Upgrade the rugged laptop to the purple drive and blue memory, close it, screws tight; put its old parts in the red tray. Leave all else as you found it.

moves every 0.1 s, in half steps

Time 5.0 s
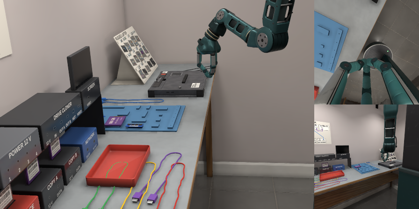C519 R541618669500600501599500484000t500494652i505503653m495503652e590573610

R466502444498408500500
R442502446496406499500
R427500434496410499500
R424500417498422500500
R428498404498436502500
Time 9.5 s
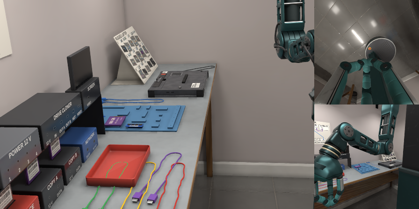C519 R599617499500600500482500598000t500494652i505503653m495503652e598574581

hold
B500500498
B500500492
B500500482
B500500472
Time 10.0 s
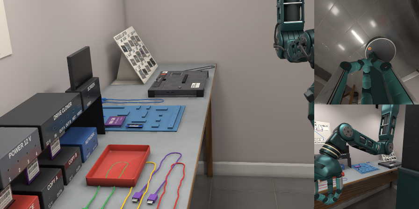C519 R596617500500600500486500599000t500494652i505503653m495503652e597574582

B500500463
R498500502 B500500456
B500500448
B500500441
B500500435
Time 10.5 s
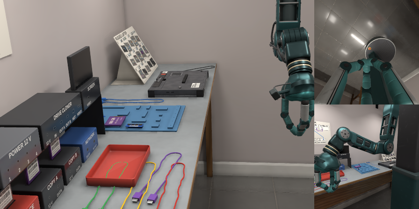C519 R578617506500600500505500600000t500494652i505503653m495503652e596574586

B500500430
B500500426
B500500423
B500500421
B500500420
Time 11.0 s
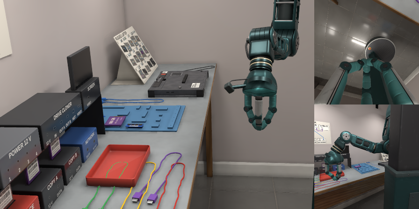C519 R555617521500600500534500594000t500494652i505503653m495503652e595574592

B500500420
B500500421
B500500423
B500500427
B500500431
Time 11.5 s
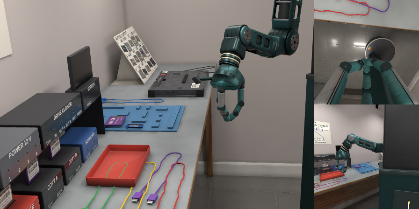C519 R537617542500600500559500580000t500494652i505503653m495503652e596574599

B500500437
B500500443
B500500450
B500500457
B500500466
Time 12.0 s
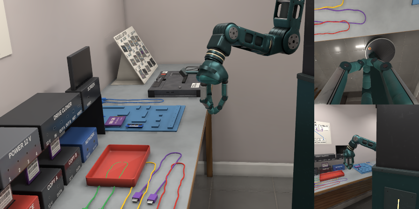C519 R529617559500600500574500567000t500494652i505503653m495503652e598574603

B500500475
R500500498 B500500485
B500500493
B504500497
B511500494
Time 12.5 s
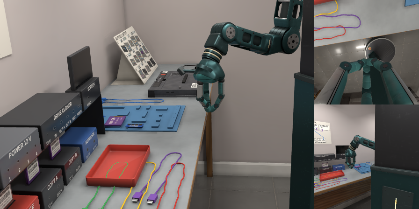C519 R528617563500600500577500564000t500494652i505503653m495503652e598574605

B520500488
B528500482
B536499477
B544499472
B550499469
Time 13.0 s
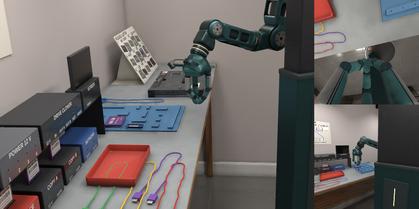C519 R519617589500600500582500557000t500494652i505503653m495503652e594574622

B556498465
B560498461
B564498460
B567497458
B569497456
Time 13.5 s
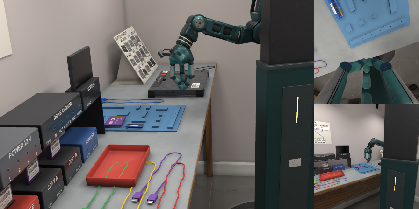C519 R510617638500600500590500544000t500494652i505503653m495503652e589574658

B569497458
B569497458
B567497459
B564498461
B561498463
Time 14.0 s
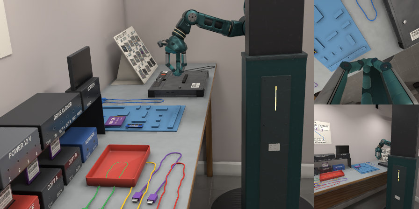C519 R508617690500600500596500529000t500494652i505503653m495503652e589574697

B556498465
B550498468
B544498473
B537499478
B529499484
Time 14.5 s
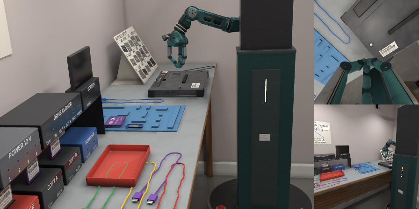C519 R512617723500600500598500519000t500494652i505503653m495503652e594574725

B520499488
B512499493
hold
hold
hold
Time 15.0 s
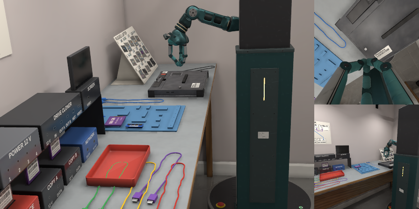C519 R513617730500600500599500517000t500494652i505503653m495503652e595574731

hold
hold
R500534502500502500500 B500500500
R496570499500504500500
R497582495500506500500
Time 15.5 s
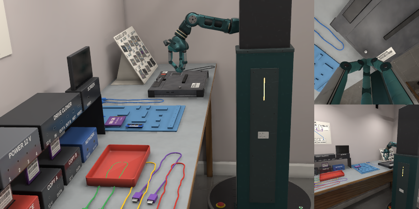C519 R512627730500600500599500515000t500494652i505503653m495503652e596574731

R497574495500506500500
R498546498
hold
hold
hold
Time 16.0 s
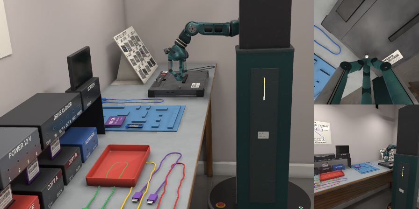C519 R512635730500600500599500513000t500494652i505503653m495503652e595574731

R502518498t500529478i463479463m536479464
R502534498t500526483i467481470m533481471
R500534498498498500500t500523485i470483474m530483475
R498524500t500521487i472484477m528484478
R500518500500500502500t500520488i473485479m526485479
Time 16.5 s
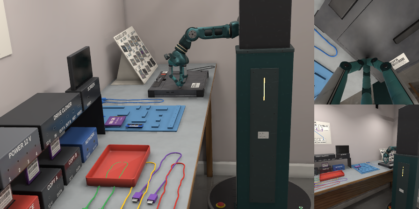C519 R512642729500600499599500514000t500494652i505503653m494503653e595574731

R502516500t500519488i475485480m525485480
R502516500t500518489i476486481m524486481
R502522500500494498500i476486482m524486482
R502524500501466496500t500518490i477487483m523487483
R502524500501436496500t500517490
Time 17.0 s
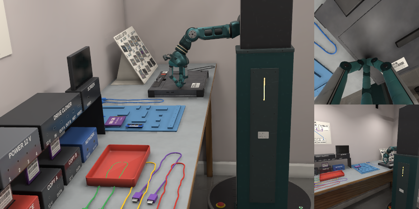C519 R512643729499600500595500530000t500493652i505503653m495503653e594573731

R502524502500416498500i477487484m522487484
R502524502498402498500
R502522502498396498500i478487484
R502522502500394500500t500517490
R500522502500392500500
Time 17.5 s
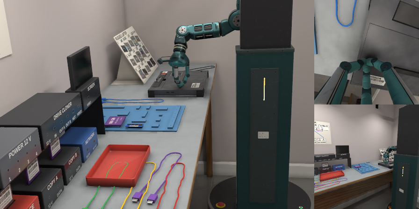C519 R512643729499600501533500595000t500493652i505503653m494503652e583571735

R500522502498392498500
R500522502498392498500
R500522502500392498500
R498522502500392498500
R498522502500392498500
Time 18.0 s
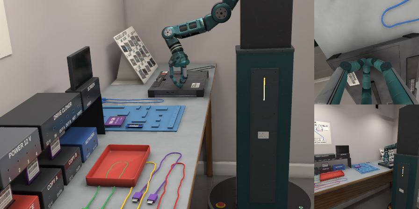C519 R512643729499600500437500578000t500493652i505503652m494503652e563561737

R494502501500524500500t500516490i479488485m521488485
Rt500512493i485491490m516491490
Rt500504498i494497496m506497497
Rt500499500i501501499m499501500
Rt500499500
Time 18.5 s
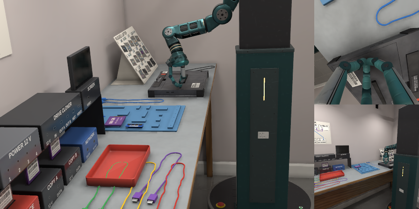C519 R511643729499600500454500589000t500492653i508504653m494504653e566563737

R502504500i500500499
R504504501500500498500
R506504499
R506508499
R506514499m499501501
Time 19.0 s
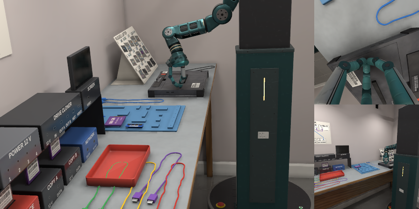C519 R512643730499600500454500589000t500491653i508505653m494503651e566563737

R506518499m498501501
R505520497500490498500
R505520497500454498500
R505520497500418498500m497502503
R504518499500402498500
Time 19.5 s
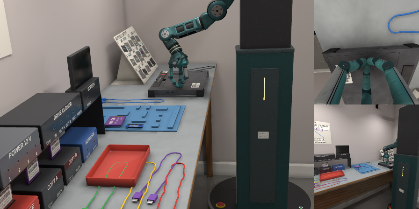C519 R512643730499600500422499563000t500491652i508505653m494503650e559558736

R504518499500400498500t500503498i495497497m499501501
R504518499500400498500t500507497i491495495m504498499
R504518499500400498500t500510495i486492492m508495496
R504516501500400500500t500512494i485491490m510494494
R496502501500538500500t500507497i491495495m505497498
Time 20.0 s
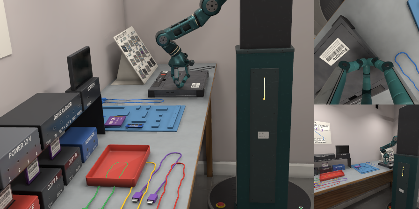C519 R512644729499600500401499487000t500492651i506504652m495503649e550552729

Rt500506498i493496496m503498499
Ri492495495m505497498
Rt500507497i491495494
Rt500508496i490494494m507496496
R500502500t500509496i489494493m508495496
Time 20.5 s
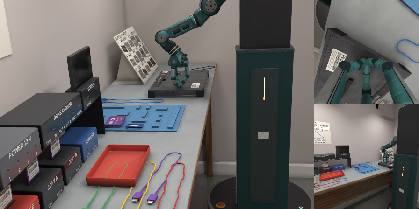C519 R512643729500600500402500519000t500492652i506504652m494504650e550552732

Rt500509495i488493492m510495494
R502498500t500510495i487492492m510494494
R504498501t500499500i501500500m497502502
R504504501t500501500i498499499m499501501
R502510500t500499500i501500500m499501502
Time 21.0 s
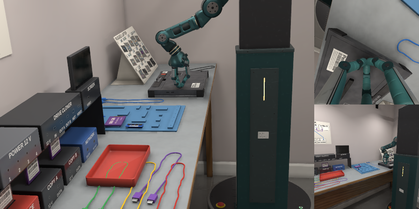C519 R512644729500600500402500519000t500492652i507504652m492504651e553554732

R500512500
R500512500500484500500
R500512500500442500500t500500501i500500501
R500512500500408500500
R500512500502396500500t500501501m500500502
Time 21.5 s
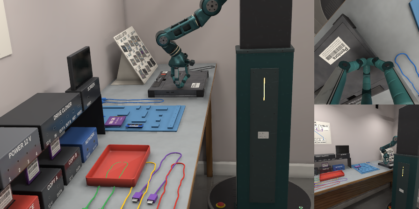C519 R512644729500600500404500471001t500491652i508504652m493504652e551552728

R500512500502392500500
R500512500500392500500
R500514500500392500500
R500514500502392502500
R500514500502392502500
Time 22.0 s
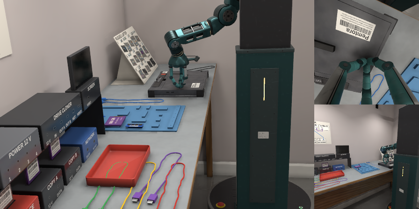C519 R512644729499600500473500404001t500491653i508505653m493504653e566563723

R500514500502392500500
R500514500502392500500
R500514502500394500500t500501499i498499499m499501501
R500514502500394500500
R500514502500392500500
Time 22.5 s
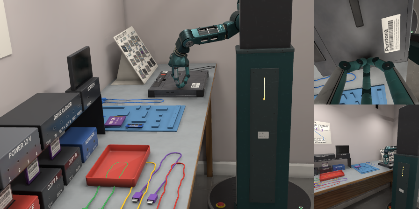C519 R512644729500600500567500426001t500491652i508505653m493504652e585572726

R500514502500396502500
R500514502500406502500i497498499
R500512502500416500500t500502500
R498512502500442500500
R498512502500476502500m499501501
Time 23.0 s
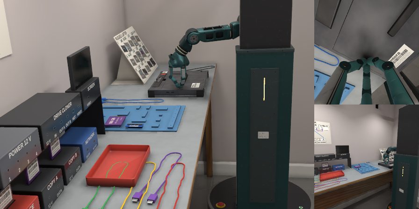C519 R512644729500600500599500487001t500492653i508505653m493504653e594574730

hold
hold
R498502500
R498494500500506498500t500501499i496498498
R500494500500536498500
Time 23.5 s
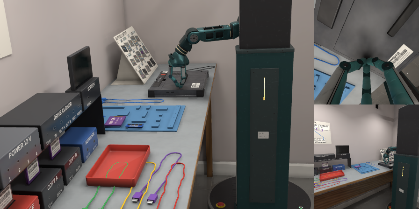C519 R512643730500600500599500483001t500492653i507504653m492505653e595574730

R500496500500568500500t500501499i498499499m501500499
R500498500500586502500t500501500i499500500
R500498498500598502500t500501500i501500500
R498500498500604500500t500501500
R496500499500606500500
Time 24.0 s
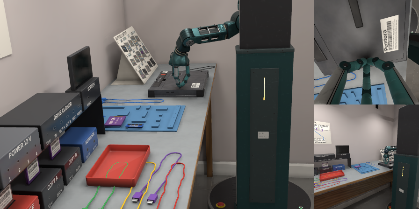C519 R512642729499600500550500414002t500492653i508505653m492505653e587572727

R496500499500606500500
R498500500498606500500
R500498500498606500500
R502498500498606498500
R500500498498606498500
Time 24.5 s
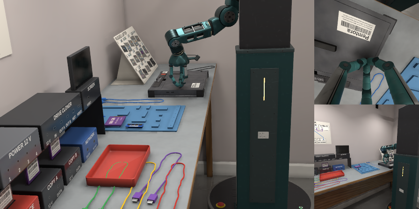C519 R512642730499600500463500407002t500492653i508505653m492505653e568564724

R498500500498606498500
R500500500498606498500
R500500500498606500500
R500498500498606500500
R500498502498606500500
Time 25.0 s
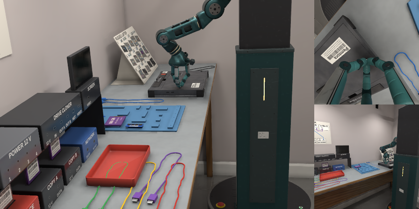C519 R512642729499600500400499492002t500492653i508505653m492505653e554555728

R500500502498606500500
R502502500498604500500
R500500500500604502500
R500500502500606502500
R502500502498606502500
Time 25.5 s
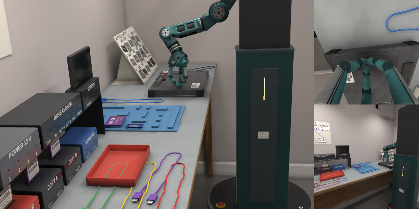C519 R512642730500600501440499580002t500492653i508505653m492505653e561560736

R502500500498606502500i499499500
R502500500498606500500
R502502500498604500500
R500502500500604502500
R500500500502606502500
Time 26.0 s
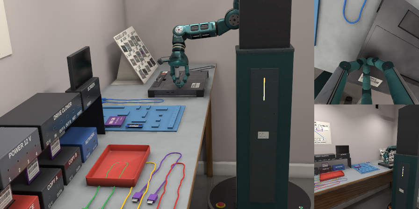C519 R512642730500600500535500594002t500492653i508505653m492505653e580570736

R502500500500606502500t500500499
R502502498500606502500
R502502500502600500500
R500500500502592500500
R498500500502580502500t500501500
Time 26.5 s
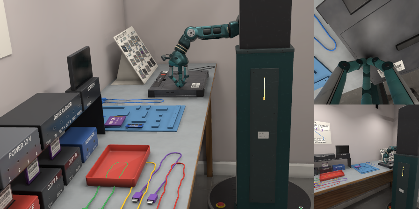C519 R512642730500600500596500527002t500491652i508505653m492505653e593574732

R498500498500548502500
R500500498
hold
R502500500502500500500
hold
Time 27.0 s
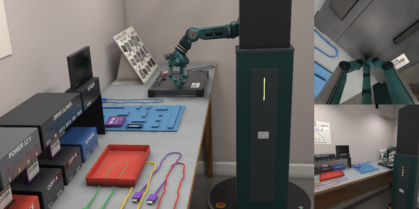C519 R512642730499600500599500513002t500491653i508505653m492505653e595574731

hold
R500512500
R500520500500494500500
R500516500500466500500
R502514500500436498500
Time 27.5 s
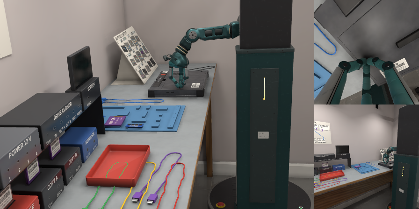C519 R512643729499600501597501524002t500491653i508505653m492505652e594574731

R500514500500416498500m501499500
R500514502500402498500
R500514502498394498500
R500514502498394498500
R500514502500394498500
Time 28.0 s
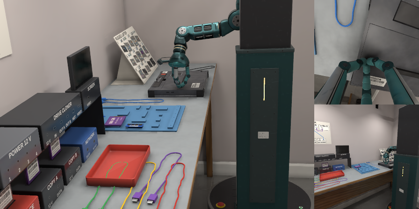C519 R512643729499600501533500594001t500491653i508504652m492505652e583571735

R500514502500392498500i499499500m502499501
R500514502500392498500
R498514502500392498500
R498514502500392498500m502499500
R498514502500392498500m502499500
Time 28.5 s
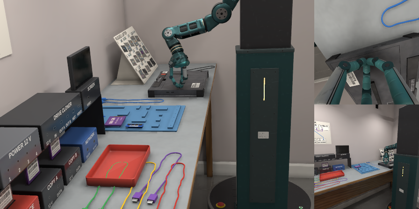C519 R512643729499600501445498584001t500491653i508504652m492504653e564562736

R498514502500392498500t500501499m502499500
R498514502500394498500t500502499
R498512500500394498500m502499500
R498512500500392498500
R498512500500392498500
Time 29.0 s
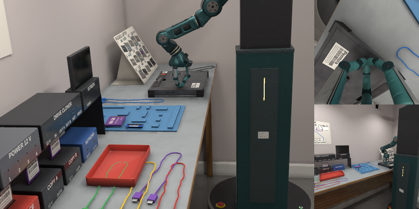C519 R512643730499600500401499489001t500491653i508504652m493504652e552553730

R498512500502392500500
R498514500502392500500i498499500
R498514500502392500500
R498514498502392500500
R498514498502392500500t500503499
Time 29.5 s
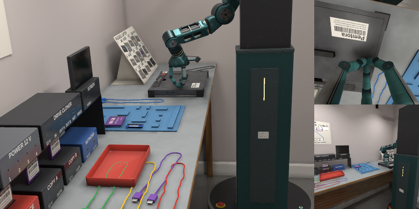C519 R512643730499600500448499415001t500491653i508504652m493504652e564562724

R496502501500510500500
hold
Rt500502499i498499500
Rt500501500i499499500m501500500
Rt500501500m500500499
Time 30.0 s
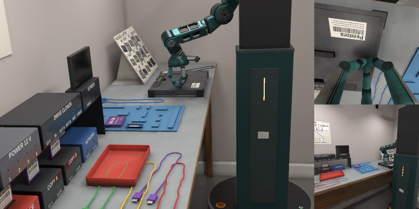C519 R512643729499600500444499417001t500491653i507504653m492504653e563561724

Rt500501500
R500502500
R502502500500500498500
R504500501
R504502501500500498500t500500499
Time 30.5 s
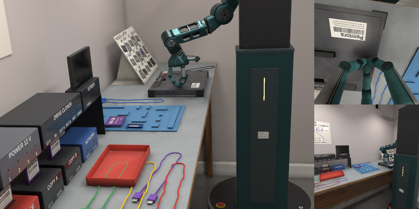C519 R512643730500600500444500417001t500491653i507504653m492505653e563562724

R504508501
R502512500
R502512500
R502512502500476500500t500501500
R502512502500438500500i501500500
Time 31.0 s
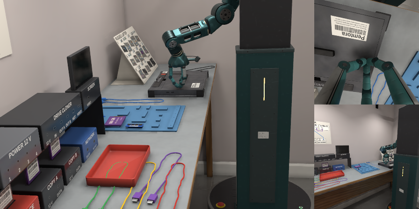C519 R512643729500600500456500410001t500491652i507504652m492505653e564562724

R502512502500416500500
R502512502500410500500
R502512502500410500500t500501500i500500501
R502512502500410500500
R502512502500408500500i500500502m501499500
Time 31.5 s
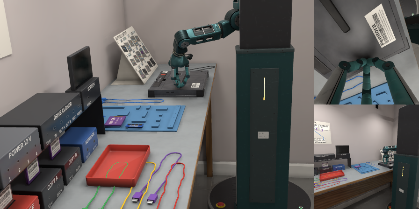C519 R512643729500600499538499407001t500491652i507504652m492505653e579570725

R502512502500408500500t500501500
R502512502500410500500
R502512502500410502500
R502514502500412502500
R500514502498414500500t500502500i501501502
